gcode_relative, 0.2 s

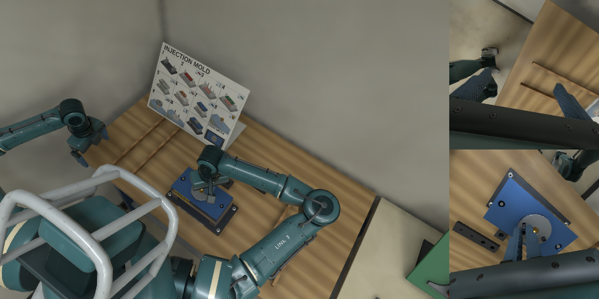R 359 -134 162, 0 0 -100, -49 87 0, 8. L 406 280 164, 0 0 -100, 99 -16 0, 110. Base. Camera -19 -206 1042, 53 5 -85, 21 -97 7

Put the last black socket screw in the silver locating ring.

T1 G91 G1 X0.0 Y0.1 Z0.3 A-0.1 B-0.5 C16.7 S0.0
